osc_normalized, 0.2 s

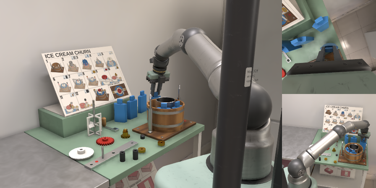R 792 -183 130, 27 1 -96, 3 -100 0, 25. Base. Camera -409 505 512, 86 -43 -27, -45 -89 -1

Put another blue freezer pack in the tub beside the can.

[-0.033, -0.003, 0.236, 0.000, 0.001, -0.123, 0.78, 0.000, 0.000, 0.000]
